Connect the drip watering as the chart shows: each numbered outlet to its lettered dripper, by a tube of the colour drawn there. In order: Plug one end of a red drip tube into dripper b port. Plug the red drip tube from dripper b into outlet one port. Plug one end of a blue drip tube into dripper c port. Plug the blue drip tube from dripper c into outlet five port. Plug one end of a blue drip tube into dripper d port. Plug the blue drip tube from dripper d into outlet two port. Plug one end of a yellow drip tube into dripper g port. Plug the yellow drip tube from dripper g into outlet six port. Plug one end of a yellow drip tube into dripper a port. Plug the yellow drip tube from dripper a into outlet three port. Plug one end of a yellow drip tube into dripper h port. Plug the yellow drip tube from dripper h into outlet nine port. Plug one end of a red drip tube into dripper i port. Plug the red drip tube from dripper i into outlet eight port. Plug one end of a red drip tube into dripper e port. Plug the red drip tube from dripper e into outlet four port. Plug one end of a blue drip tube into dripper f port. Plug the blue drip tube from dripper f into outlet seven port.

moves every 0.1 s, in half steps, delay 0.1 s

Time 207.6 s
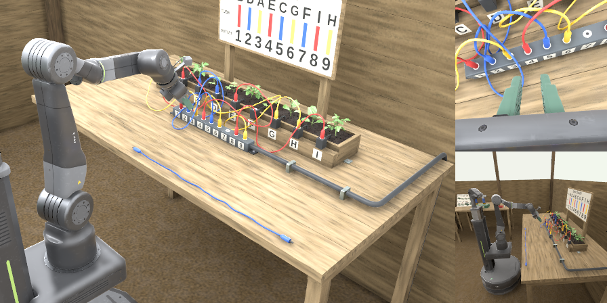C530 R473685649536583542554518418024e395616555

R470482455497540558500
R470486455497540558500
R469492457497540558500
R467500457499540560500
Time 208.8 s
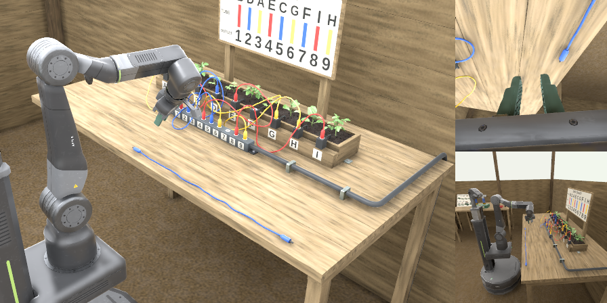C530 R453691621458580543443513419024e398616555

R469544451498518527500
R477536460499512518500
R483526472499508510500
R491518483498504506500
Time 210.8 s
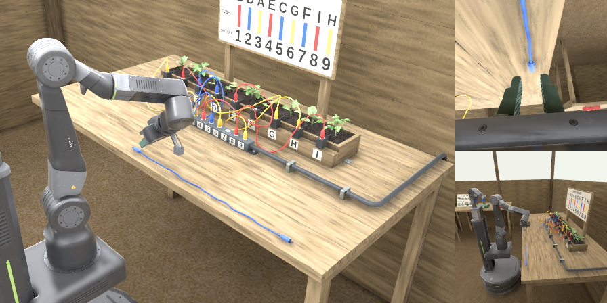C530 R442705614449571548431500427024e397616555

R467534532502502501500
R474530524
R483526514
R491518508
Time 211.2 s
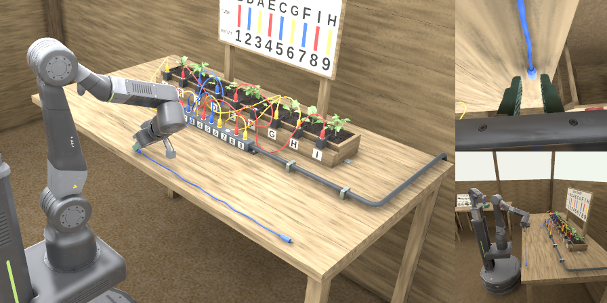C530 R437712619449570549431500428024e398616556

R494512505
hold
hold
R500500500500500500476
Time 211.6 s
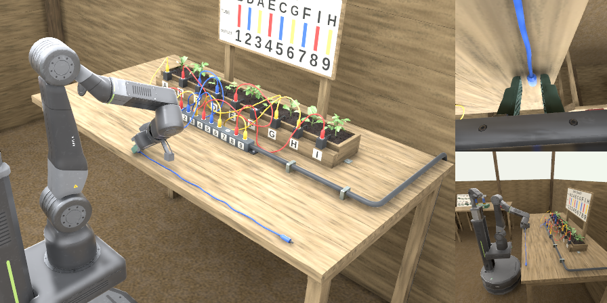C530 R436713620449570549431500428024e399616557

hold
hold
hold
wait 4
R502490501499498498500
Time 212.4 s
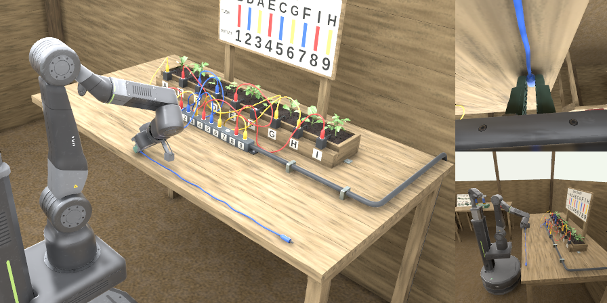C530 R436713620449570549431500428010e399616557

R508478502500496494500
R519464508500492487500
R529452513499486481500
R546436520500480471500
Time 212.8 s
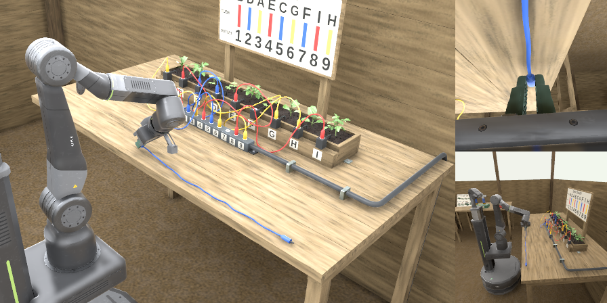C530 R441705622453576545437507423010e397616555

R563424525503474463500
R578418532501466454500
R589416537501462448500
R596416541502462446500
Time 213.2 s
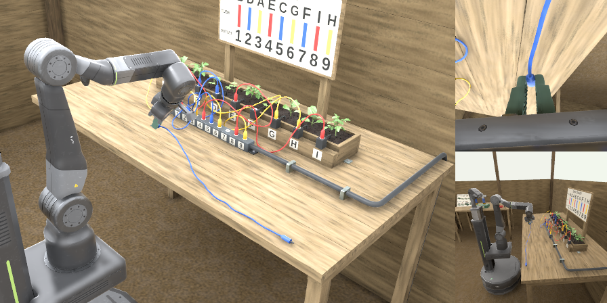C530 R456689628469587537460523411010e398616557

R600420543502460444500
R605432546502460444500
R608442549502460444500
R615456554502462444500
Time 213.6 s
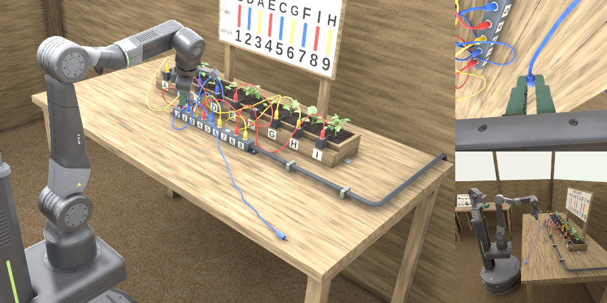C530 R478674638495594533499533406010e405617564

R621468557502462444500
R626480559502462444500
R628488559502462446500
R628492559502464446500
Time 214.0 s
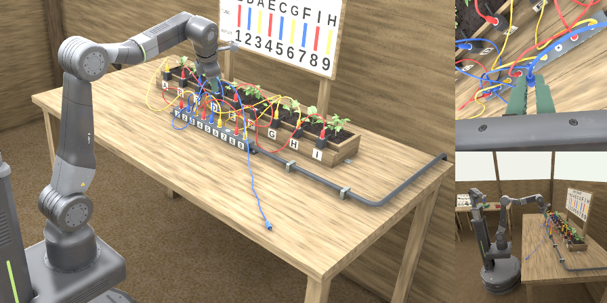C530 R504669650522591536538526411010e416620575

R624494560502464446500
R610504552502468452500
R592518542502472459500
R567536528503478468500
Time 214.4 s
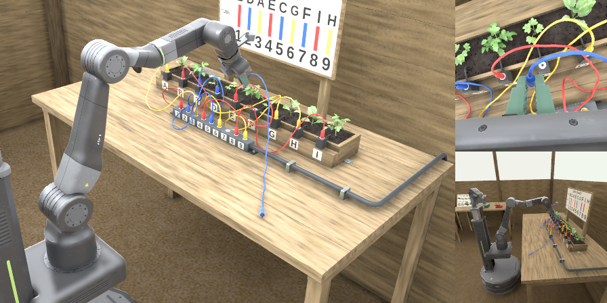C530 R528670662541579544564509424010e426625584

R543552517504482474500
R520560508501488482500
R506558500501494490500
R499544496
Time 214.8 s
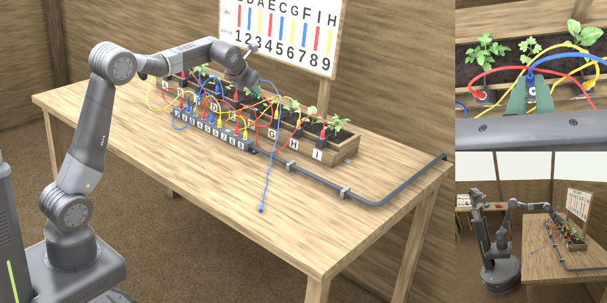C530 R534681665548573550572501430010e428626585

R497530495501498498500
R497514497
hold
hold
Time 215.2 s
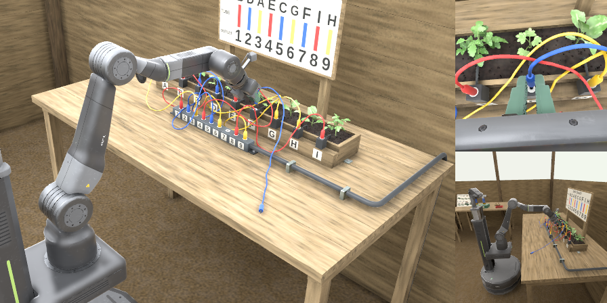C530 R533685664548572550572500431010e429626585

hold
hold
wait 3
R496504499
R494512498
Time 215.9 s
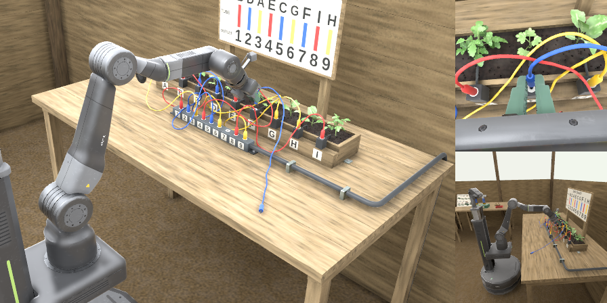C530 R533685664548572550572500431010e429626585

R494514498
R496514499
R498514499
R500516500
